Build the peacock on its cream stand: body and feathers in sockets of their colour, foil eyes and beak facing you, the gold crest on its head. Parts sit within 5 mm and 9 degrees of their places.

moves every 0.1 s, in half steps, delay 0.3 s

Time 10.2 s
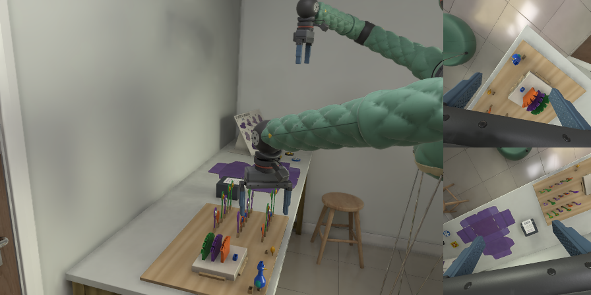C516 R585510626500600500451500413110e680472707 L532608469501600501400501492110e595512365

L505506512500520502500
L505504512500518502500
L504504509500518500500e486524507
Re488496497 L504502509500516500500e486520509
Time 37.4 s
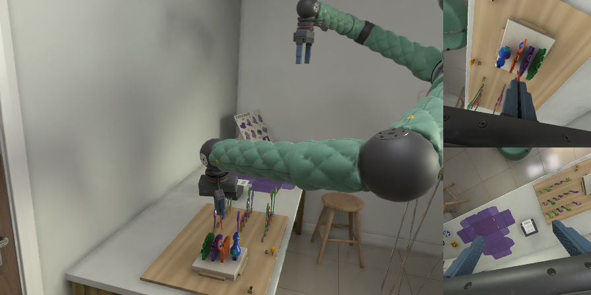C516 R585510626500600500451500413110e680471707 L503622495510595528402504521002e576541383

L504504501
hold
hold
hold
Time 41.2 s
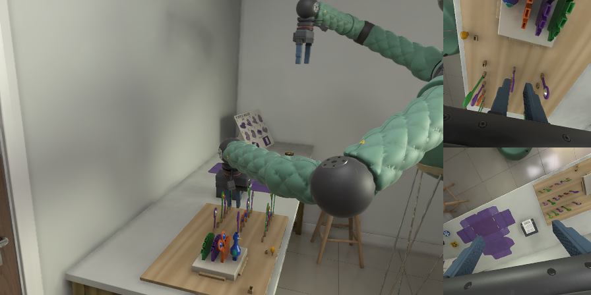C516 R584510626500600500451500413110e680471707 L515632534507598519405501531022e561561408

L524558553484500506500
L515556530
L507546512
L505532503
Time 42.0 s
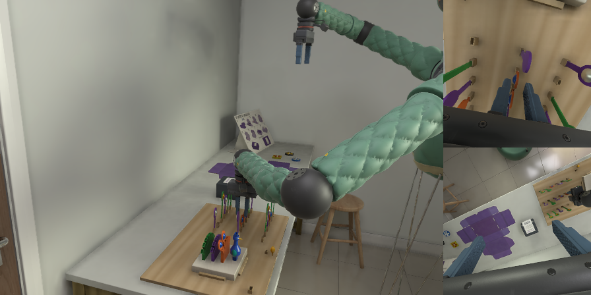C516 R585510626500600500451500413110e680471707 L524652557499600500405499531022e554577435

L502498500500500500478
hold
hold
hold
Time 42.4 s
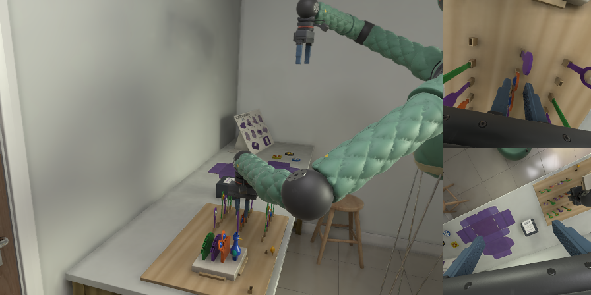C516 R585510626500600500451500413110e680471707 L523653557499600500405499531022e554577435

L502486500
L502470500
L502450499
L504432499
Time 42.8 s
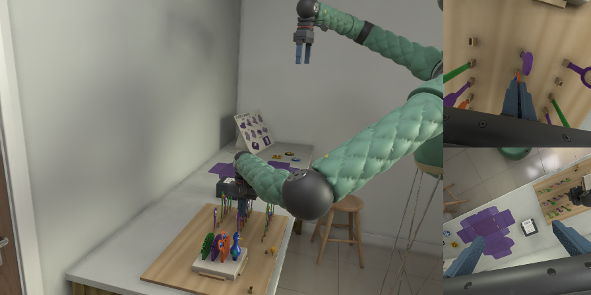C516 R585510626500600500451500413110e680471707 L523653557499600500405499531002e554577435

L506416493e484468498
L508400485
L509402469
L511418453
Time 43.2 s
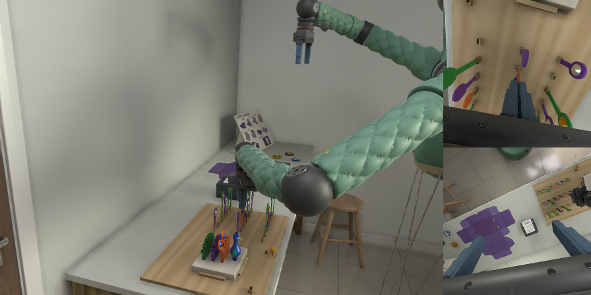C516 R585510626500600500451500413110e680471707 L524642556499600500405499531002e553574434

L504440431
L494458412499500498500
L483472401
L471484398
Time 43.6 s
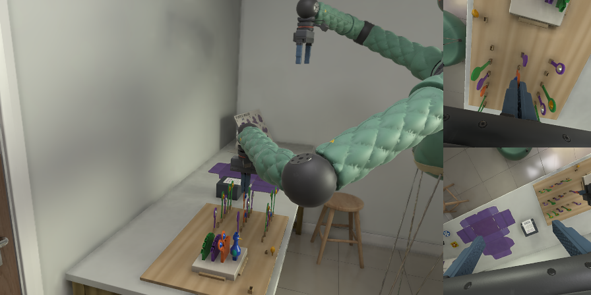C516 R585510626500600500451500413110e680471707 L525624549499600501405499531002e552565426

L463494399
L458500400
L459506406e524468452
L459512412
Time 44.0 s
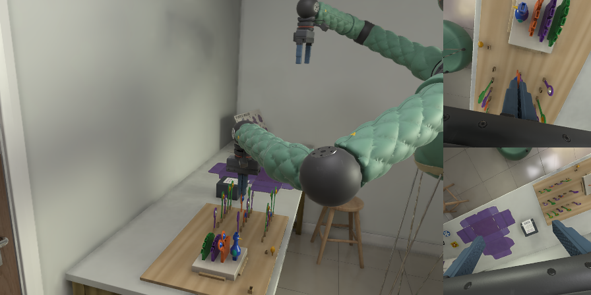C516 R585510625500600500451500413110e680471707 L520620528500600500405500531002e557557410

L466516428
L473522442
L484524465
L494520482
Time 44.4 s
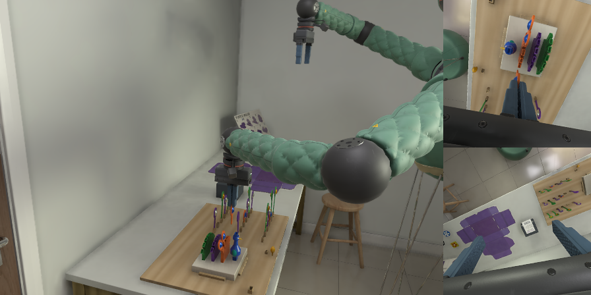C516 R585510626500600500451500413110e680471707 L511622509500600500405500531002e564549397

L499510496
hold
L504498501
hold
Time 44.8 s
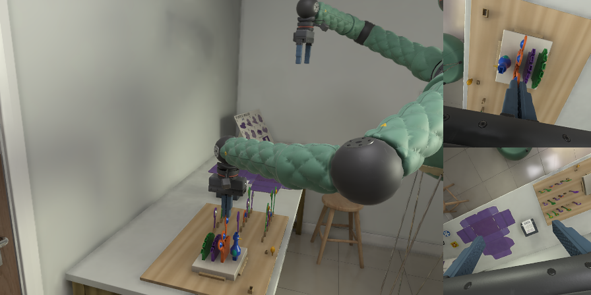C516 R585510626500600500451500413110e680471707 L507627502500600500405500531002e567547393

hold
hold
hold
L503496503
hold
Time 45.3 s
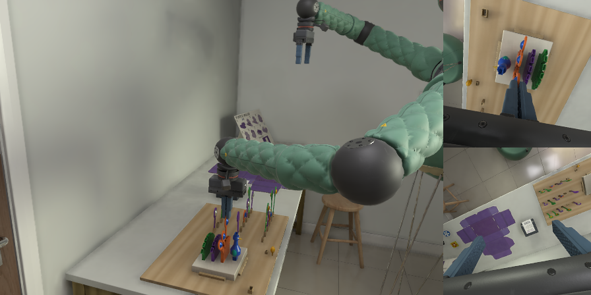C516 R585510626500600500451500413110e680471707 L507628502500600500405500531002e567548393

L503496503
hold
hold
L502502500
L502510500
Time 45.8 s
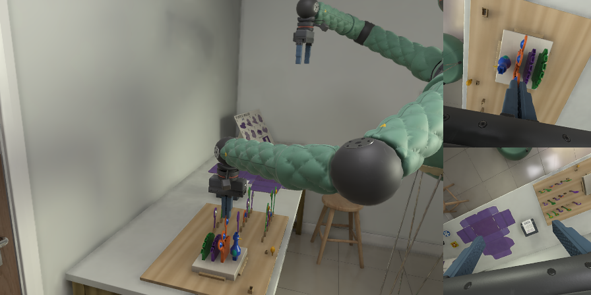C516 R585510626500600500451500413110e680471707 L508628503500600500405500531002e567548393

L504514501
L504512501
L504516501
L502520500
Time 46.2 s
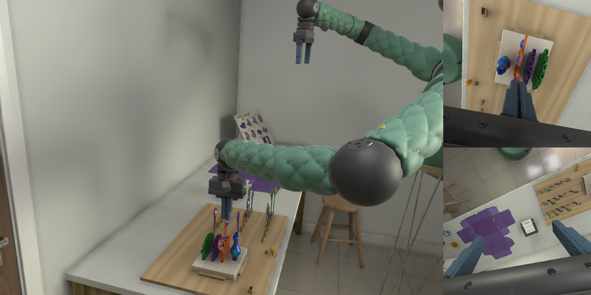C516 R585510626500600500451500413110e680471707 L507629503500600500405500531002e567548394

L502520500
L502512500
L502506500
hold
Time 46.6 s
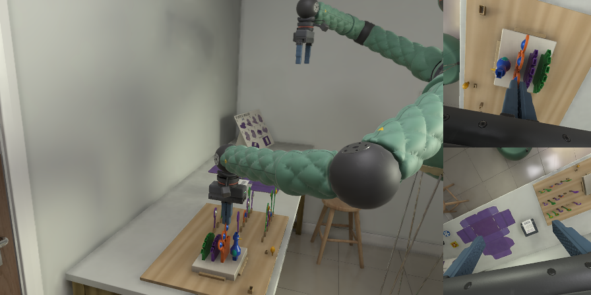C516 R585510626500600500451500413110e680471707 L508634503500600500405500531002e567550394

hold
L504496501
L504496501500500500517
hold
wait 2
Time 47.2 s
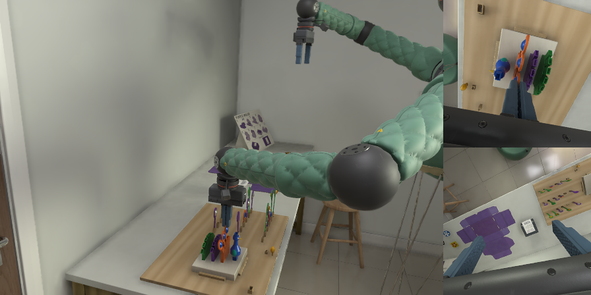C516 R585510626500600500451500413110e680471707 L508635503500600500405500531002e567551395

L502494500
L502480500
L503466503
L506454516
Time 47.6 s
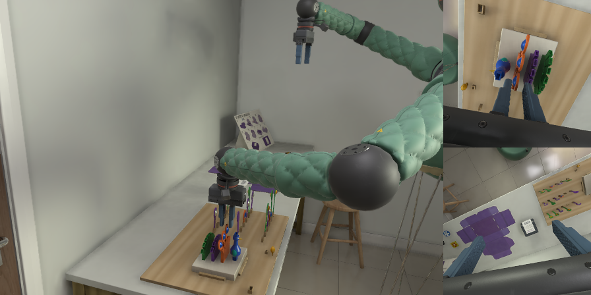C516 R585510626500600500451500413110e680471707 L508635503501600500405501531019e567551395

L512454536500500500503
L520464564
L526480589e460532564
L530500600e457540576
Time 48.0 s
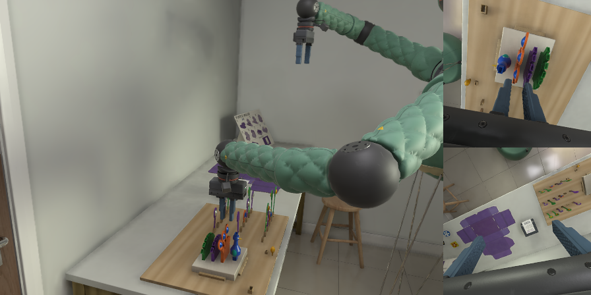C516 R585510626500600500451500413110e680471707 L508629505500600500405500531019e567550394

L533512604500500502500
L535524605
L533528603
L534532601501500502500
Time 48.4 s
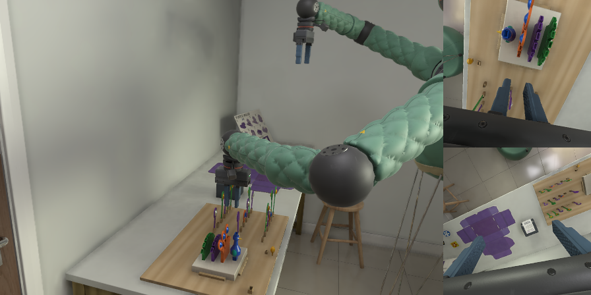C516 R585510626500600500451500413110e680471707 L513627523501600500405501531022e561554404

L534534599
L534536597
L532540596e480546594
L529546585
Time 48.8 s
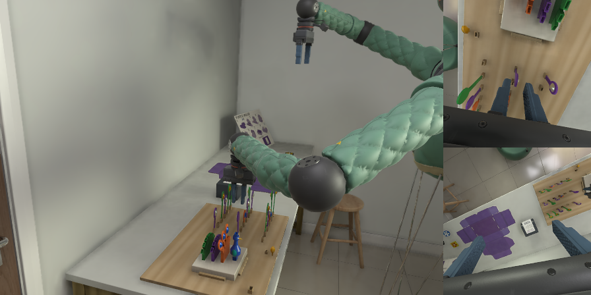C516 R585510626500600500451500413110e680471707 L519633544499600500405499531022e555565421

L524550570
L518552545
L511548523
L505534505
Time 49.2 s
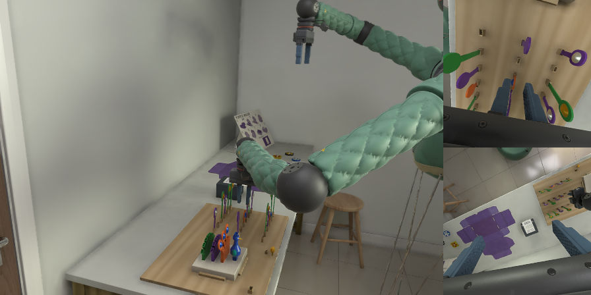C516 R585510626500600500451500413110e680471707 L525643562499600500405499530022e551574437

L502522500
L500508500
hold
hold
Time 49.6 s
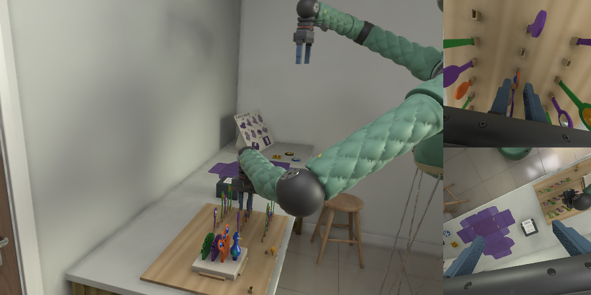C516 R585510626500600500451500413110e680471707 L527652567499600500405499531022e552580444

hold
L502496499500500502478
hold
hold
L502498500
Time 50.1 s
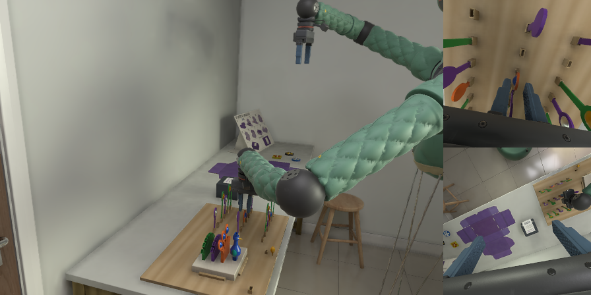C516 R585510626500600500451500413110e680471707 L527653567499600500405499531022e552580444

hold
hold
L502490500
L502474500
L503456497
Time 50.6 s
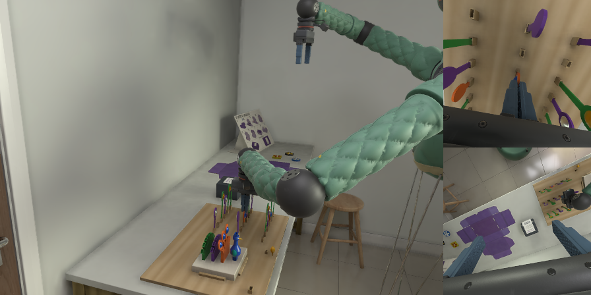C516 R585510626500600500451500413110e680471707 L527653567498600500405498531002e552580444

L504446493
L504440476
L503436451498500500500
L501436426494500501500
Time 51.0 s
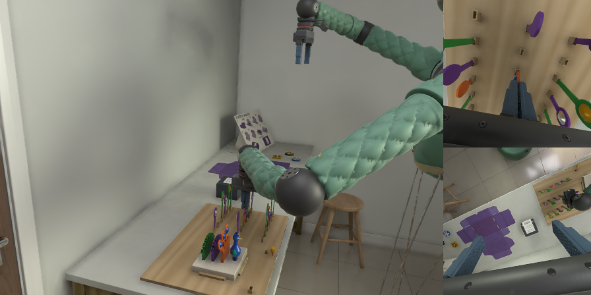C516 R585510626500600500451500413110e680471707 L527649567498600500405498531002e552579444

L497440409485500503500e497454452
L488452403478500505500e496454458
L474466401476500507500e498460465
L466474401476498507500
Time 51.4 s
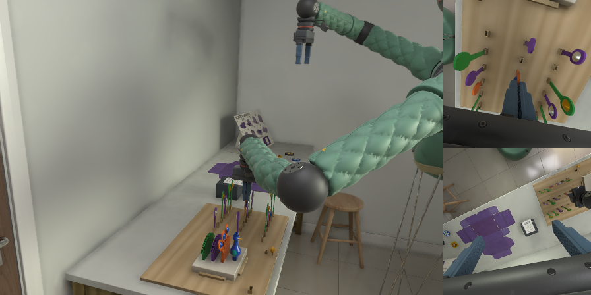C516 R585510626500600500451500413110e680471707 L527637558498600498405498531002e551572435

L458474401476498507500
L459480406478500505500
L461486413483500504500
L470494427489500504500
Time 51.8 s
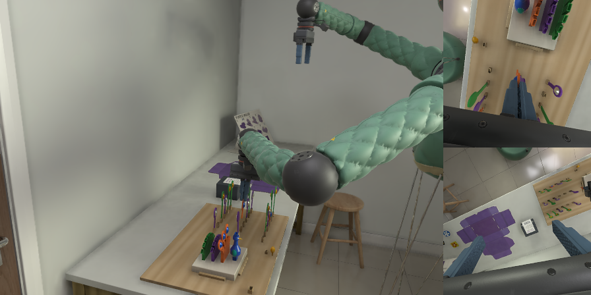C516 R585510626500600500451500413110e680471707 L522629537494598483405499530002e552562424

L477504443
L487512462498500500500
L493512478
L498508491
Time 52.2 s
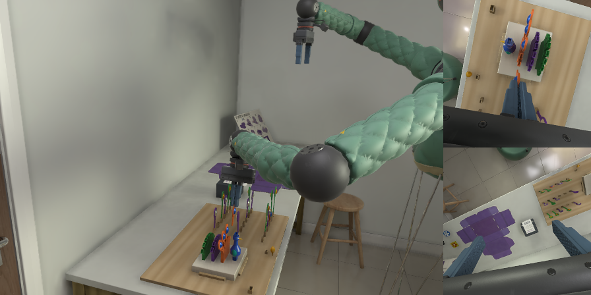C516 R585510626500600500451500413110e680471707 L514627519491595471405500530002e554557415

L500502498
hold
hold
hold
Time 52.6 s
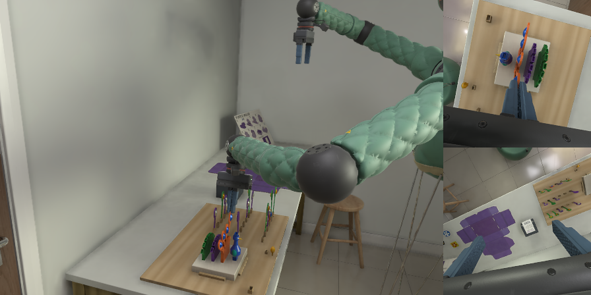C516 R585510626500600500451500413110e680471707 L511629514491595470405501530002e556556412

L502502499
L501510496500500502500
L501512496
L501512496
L501516494
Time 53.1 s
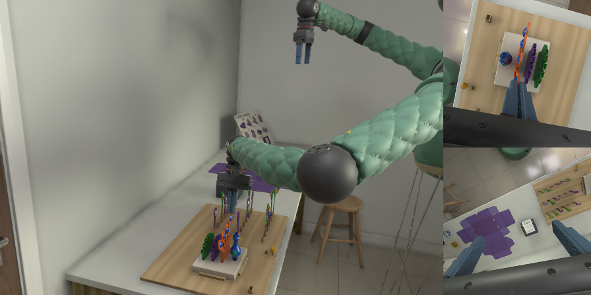C516 R585510626500600500451500413110e680471707 L511630513491595470405501530002e556556411

L502520492
L499518494
L501512496
hold
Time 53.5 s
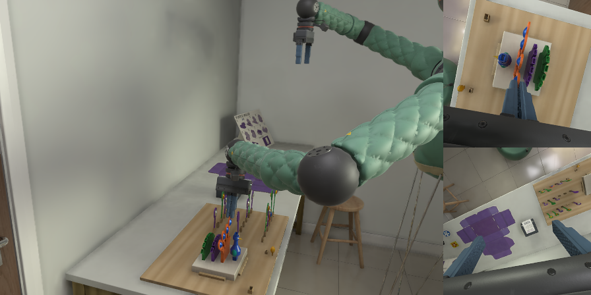C516 R585510626500600500451500413110e680471707 L511634512491595470405500530002e557557411

hold
L502498500500500500517
hold
hold
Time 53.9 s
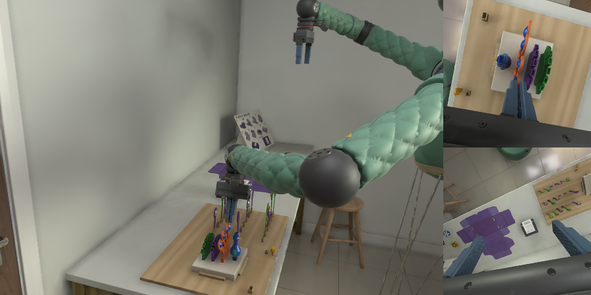C516 R585510626500600500451500413110e680471707 L510637511491595470405500530002e557558411

hold
L504494501
L505480505e489492512
L507464512e486490515
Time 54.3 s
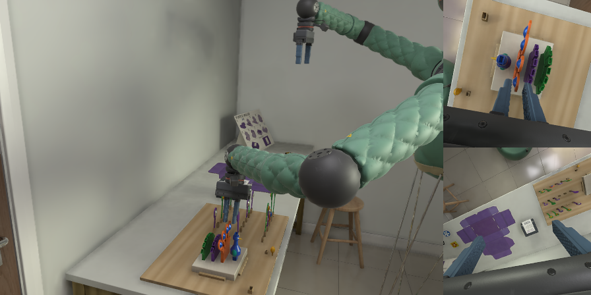C516 R585510626500600500451500413110e680471707 L510637511491595470405500530019e557558411

L516458528500500500503
L530462546
L546472566
L558484584502500500500
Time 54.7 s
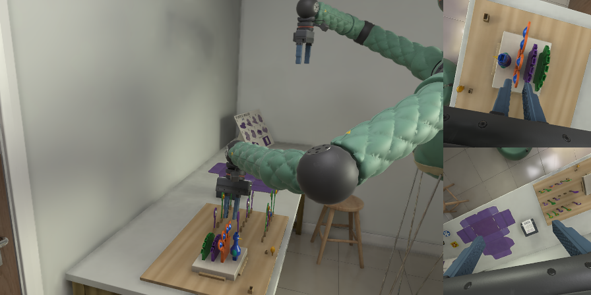C516 R585510626500600500451500413110e680471707 L511633513491595470405500530019e556556411

L564498595509500498500
L561506597513500497500
L563512599517500496500
L563516597520500494500e489542561
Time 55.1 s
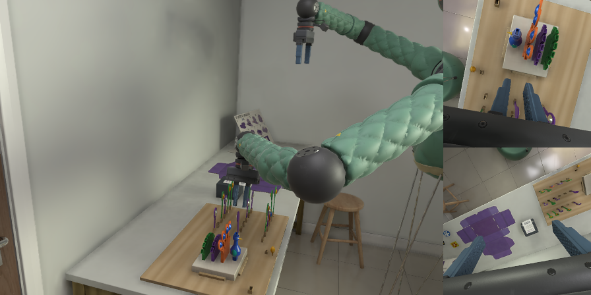C516 R585510626500600500451500413110e680471707 L520629527491595471405500530022e553559419

L564520593522500495500e495540556
L568524592522500495500
L572530587520500494500
L572536577520502494500
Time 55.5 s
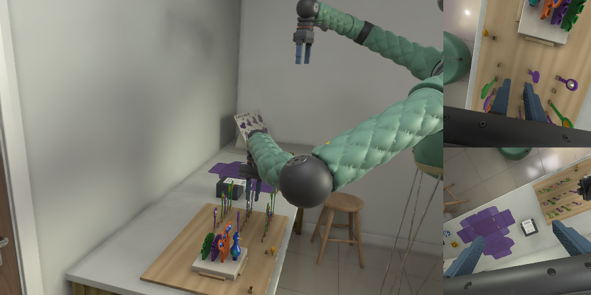C516 R585510626500600500451500413110e680471707 L533632547494598484405499530022e551567430

L565546565515500495500
L554556548509500498500
L534558529
L516552512
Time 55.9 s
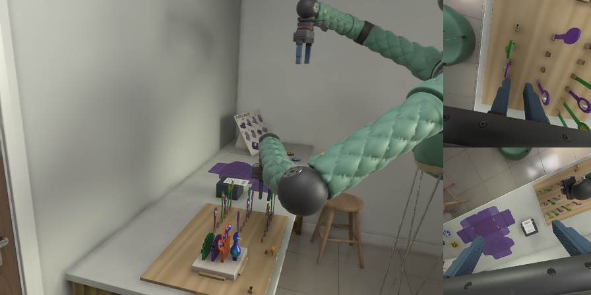C516 R585510626500600500451500413110e680471707 L547639565498600498405499531022e552577439

L505536503
L502522500
L500510498
hold
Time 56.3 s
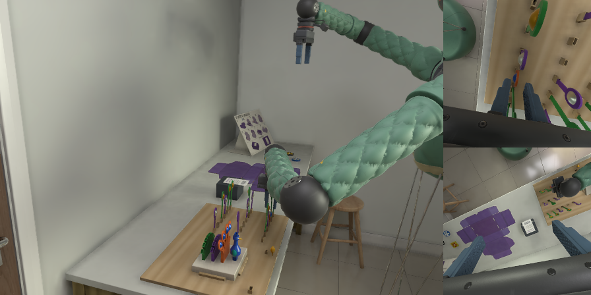C516 R585510626500600500451500413110e680471707 L553651570499600500405499530022e555585445

hold
hold
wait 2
L500498498
hold
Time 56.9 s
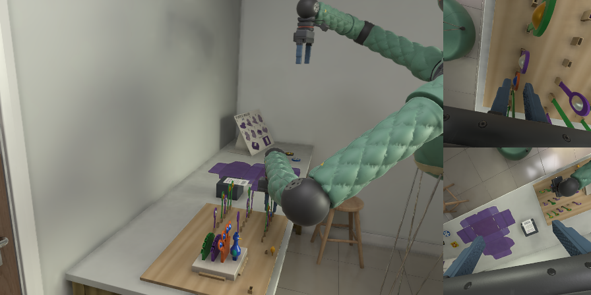C516 R585510626500600500451500413110e680471707 L553653570499600500405499530022e556586445

hold
L502496499
hold
L502496499500500500478
hold
hold
L500498500
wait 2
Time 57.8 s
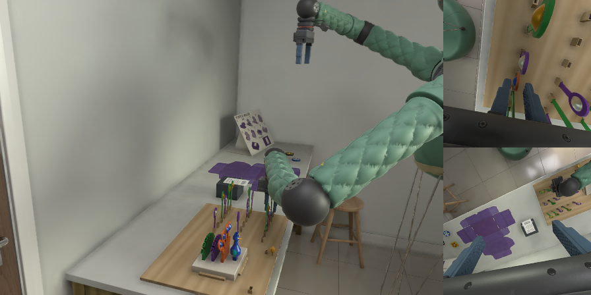C516 R585510626500600500451500413110e680471707 L553653570499600500405499530018e556586444

L502496499
L502480499
L500460500
L494440501e482476506
